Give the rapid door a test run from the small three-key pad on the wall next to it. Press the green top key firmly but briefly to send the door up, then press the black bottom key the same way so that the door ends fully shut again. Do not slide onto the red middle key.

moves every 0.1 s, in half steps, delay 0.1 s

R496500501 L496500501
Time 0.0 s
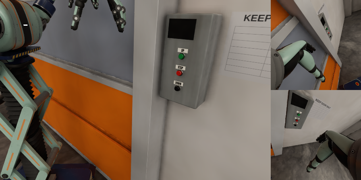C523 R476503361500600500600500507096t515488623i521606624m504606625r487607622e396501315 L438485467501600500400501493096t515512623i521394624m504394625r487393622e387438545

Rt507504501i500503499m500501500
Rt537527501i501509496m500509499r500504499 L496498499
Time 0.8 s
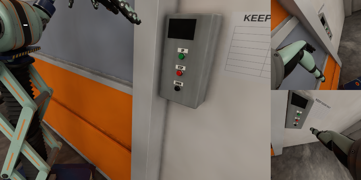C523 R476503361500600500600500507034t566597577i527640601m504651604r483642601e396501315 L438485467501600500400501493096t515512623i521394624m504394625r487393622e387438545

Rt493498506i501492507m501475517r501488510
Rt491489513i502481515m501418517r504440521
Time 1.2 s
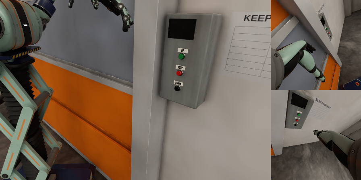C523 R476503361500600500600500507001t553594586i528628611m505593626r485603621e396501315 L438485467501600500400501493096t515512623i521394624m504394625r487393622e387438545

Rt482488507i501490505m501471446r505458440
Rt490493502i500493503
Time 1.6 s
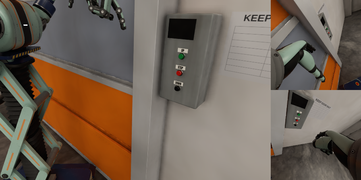C523 R476503361500600500600500507000t533580595i529612620m506540566r491537561e396501315 L438485467501600500400501493096t515512623i521394624m504394625r487393622e387438545

R509504507503498497500 L500498494502500501500
R526514518509494490500 L503496482504498499500
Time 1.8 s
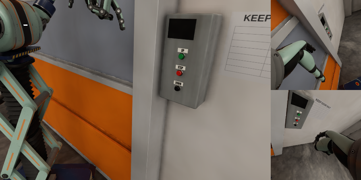C523 R477503361500600500600500507000t533579595i529610621m506540564r490538559e396501315 L438485467501600500400501493096t515512623i521394624m504394625r487393622e387438545

R547528532515490484500 L507494469506496500500
R561542542521486479500 L512492460508496500500
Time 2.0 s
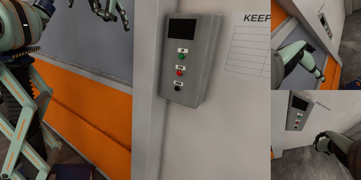C523 R481505364505600504599495510000t533578595i529610621m506540564r490538559e396502316 L439485465501600502400501492096t515512623i521394624m504394625r487393622e388437543

R569552551526486476500 L513494456510496503500
R570554555526490474500 L513494456512494503500
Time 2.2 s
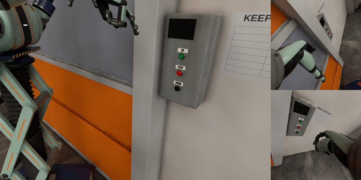C523 R488510369512598512598486515000t533578595i529610621m506540564r490538559e397505316 L440484461500600506400501491096t515512623i521394624m504394625r487393622e389436537

R568556559526492474500 L513494456512494501500
R564556560526492474500 L512494458510496501500
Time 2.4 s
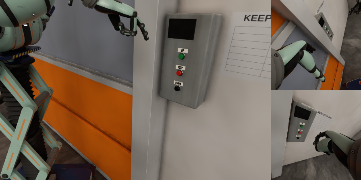C523 R499518377522594524595474516000t533578595i529610621m506540564r490538559e399510317 L443483455499599511401500488096t515512623i521394624m504394625r487393622e392434526

R564558560529494473500 L510494457510496501500e526502432
R562558559529496473500 L512494458510496501500e524504432
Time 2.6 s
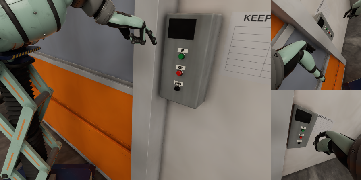C523 R505522382528591532593466516000t533578595i529610621m506540564r490538559e400512318 L444483452498599514401500487096t515512623i521394624m504394625r487393622e393433523

R562560561528496475500 L509494463508496500500
R561562563528498475500 L506496473506496500500
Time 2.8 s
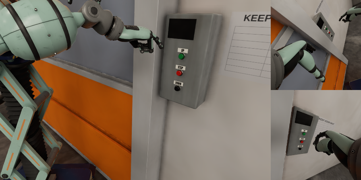C523 R514530390537582544588454513000t533578595i529610621m506540564r490538559e404521322 L446482447497598519401500484096t515512623i521394624m504394625r487393622e394432513

R557560564528500475500 L502498486
R551556562527500477500 L499498496502500501500
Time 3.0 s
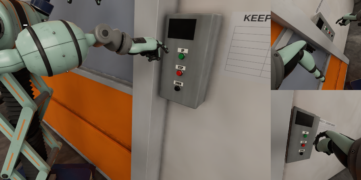C523 R519535395542576550584447509000t533578595i529610621m506540564r490538559e406524324 L446482445497598520401500484096t515512623i521394624m504394625r487393622e394432511

R540546555522500481500
R530534542516500486500 L496498501
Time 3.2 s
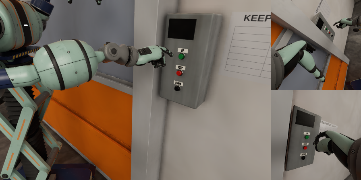C523 R526540402547567557580440504000t533578595i529610621m506540564r490538559e410532329 L447482445497598521401500484096t515512623i521394624m504394625r487393622e394432510

R515522527511502491500
R504512516508502494500
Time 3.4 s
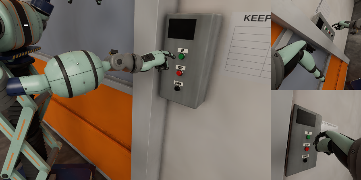C523 R529543406550562560577437501000t533578595i529610621m506540564r490538559e412538334 L447482445497598520401500484096t515512623i521394624m504394625r487393622e394432509

R498504508
hold
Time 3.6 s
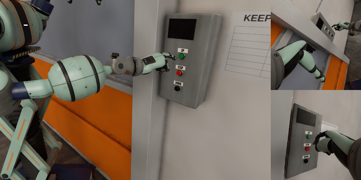C523 R530544407552560561576435499000t533578595i529610621m506540564r490538559e413542337 L446482445497598520401500484096t515512623i521394624m504394625r487393622e394432510

hold
hold
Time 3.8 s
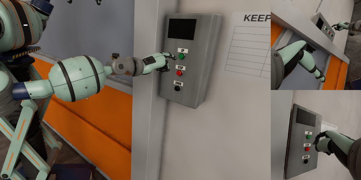C523 R530544407552560561576435499000t533578595i529610621m506540564r490538559e413542337 L446482445497598520401500484096t515512623i521394624m504394625r487393622e394432510

hold
R491498504 L494498498
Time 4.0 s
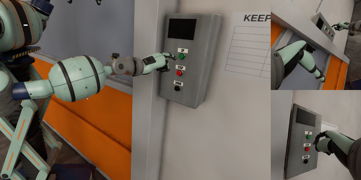C523 R530544407552560561576435499000t533578595i529610621m506540564r490538559e413542337 L446482445497598520401500484096t515512623i521394624m504394625r487393622e394432510

hold
R491498504 L494498500
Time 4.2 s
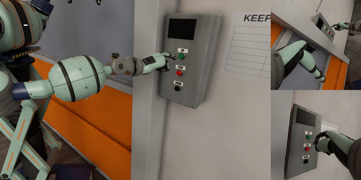C523 R530544407552560561576435499000t533578595i529610621m506540564r490538559e413542337 L446482445497598520401500484096t515512623i521394624m504394625r487393622e394432510

hold
hold
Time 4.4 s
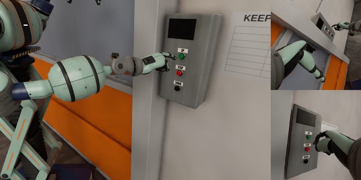C523 R530544407552560561576435499000t533578595i529610621m506540564r490538559e413542337 L446482445497598520401500484096t515512623i521394624m504394625r487393622e394432510

R494498507
R502498521
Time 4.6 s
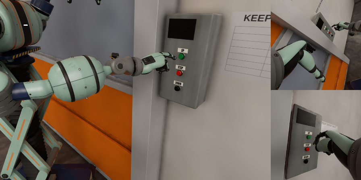C523 R530544407552560561576435499000t533578595i529610621m506540564r490538559e413543337 L446482445497598520401500484096t515512623i521394624m504394625r487393622e394432510

R510498538 L496498499
R516496552
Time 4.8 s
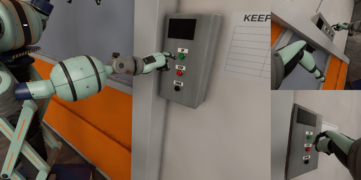C523 R531544411552560561576435499000t533578595i529610621m506540564r490538559e415544340 L446482445497598520401500484096t515512623i521394624m504394625r487393622e394432510

R518496553
R518496545
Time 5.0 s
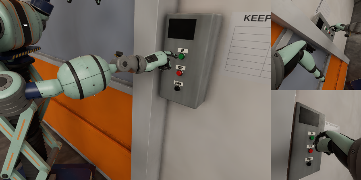C523 R533544415552560561576435499000t533578595i529610621m506540564r490538559e417544342 L446481445497598520401500484096t515512623i521394624m504394625r487393622e394432510

R515498534
R508498523
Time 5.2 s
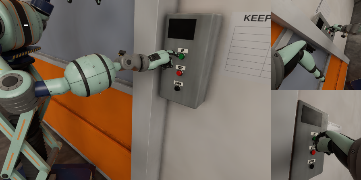C523 R536543419552560561576435499000t533578595i529610621m506540564r490538559e420545347 L446482445497598520401500484096t515512623i521394624m504394625r487393622e394432510

R505498518
R504498516
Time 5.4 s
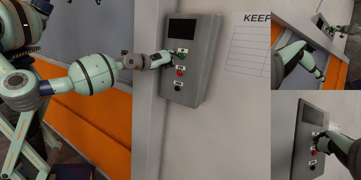C523 R538543421552560561576435499000t533578595i529610621m506540564r490538559e421545349 L446481445497598520401500484096t515512623i521394624m504394625r487393622e394432510

R502502515
R492504506
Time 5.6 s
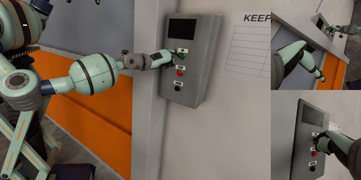C523 R538543421553559561575434498000t533578595i528607622m506540564r490538559e422545351 L445481444497598521401500484096t515512623i521394624m504394625r487393622e394432510

R481506493i501504498
R471510477i501503499
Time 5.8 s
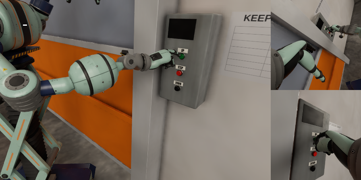C523 R538543421553559561576434498000t533578595i528609622m506540564r490538559e422546351 L446481445497598521401500484096t515512623i521394624m504394625r487393622e394432510

R462520466
R458540465i500500501
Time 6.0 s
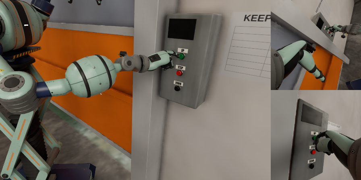C523 R535545418552560561576435499000t533578595i529611621m506540564r490538559e420546348 L447482445496598520401500484096t515512623i521394624m504394625r487393622e394432510

R464560473i500499500
R475576485
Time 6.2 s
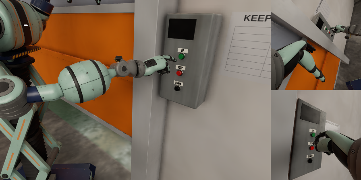C523 R531550413552560561576435499000t533578595i529611621m506540564r490538559e416548344 L446481445497598520401500484096t515512623i521394624m504394625r487393622e394432510

R487584496i500499500
R493584502
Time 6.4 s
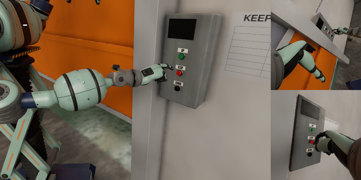C523 R530561412552560561576435499000t533578595i529610621m506540564r490538559e412552343 L446481445497598520401500484096t515512623i521394624m504394625r487393622e394432510

R494578507
R497570512
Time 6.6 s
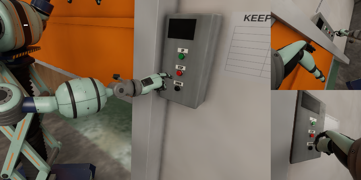C523 R530568412552560561576435499000t533578595i529610621m506540564r490538559e411553344 L446482445497598520401500484096t515512623i521394624m504394625r487393622e394432510

R500562515
R503546518
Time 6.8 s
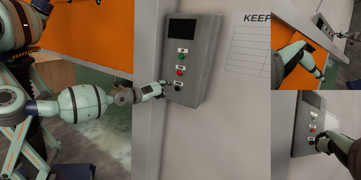C523 R531575413552560561576435499000t533578595i529610621m506540564r490538559e411555346 L446482445497598520401500484096t515512623i521394624m504394625r487393622e394432510

R503530518
R501512513
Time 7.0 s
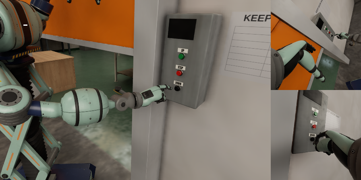C523 R532580414552560561576435499000t533578595i529610621m506540564r490538559e413556349 L446481445497598520401500484096t515512623i521394624m504394625r487393622e394432510

hold
hold
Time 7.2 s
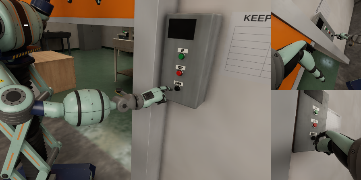C523 R533581415552560561576435499000t533578595i529610621m506540564r490538559e414557350 L446482445497598520401500484096t515512623i521394624m504394625r487393622e394432510

R491498504
hold
